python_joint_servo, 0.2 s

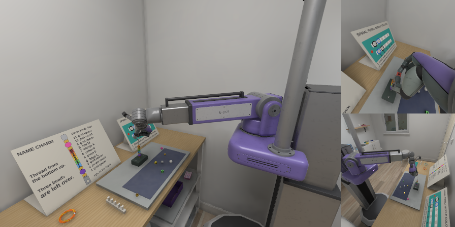R joints -36 86 100 -45 -88 134, 629 243 991, 46 4 -89, 7 -100 -1, 0, tips 17 35 104, 19 59 104, 7 34 80, -8 30 72, -18 32 65. Torso joints 701. Camera 37 866 1398, 49 -82 -30, -86 -51 0
arm.servo_j([-0.637, 1.506, 0.100, -0.778, -1.534, 2.343])
arm.gripper.move(0.000)
arm.move_thumb(0.017, 0.035, 0.104)
arm.move_index(0.019, 0.059, 0.104)
arm.move_middle(0.007, 0.034, 0.080)
arm.move_ring(-0.008, 0.030, 0.072)
arm.move_little(-0.018, 0.032, 0.065)
torso.move(0.701)

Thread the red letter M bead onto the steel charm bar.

arm.servo_j([-0.626, 1.498, 0.094, -0.782, -1.527, 2.345])
arm.move_thumb(0.017, 0.037, 0.103)
arm.move_index(0.019, 0.056, 0.103)
arm.move_little(-0.017, 0.032, 0.065)
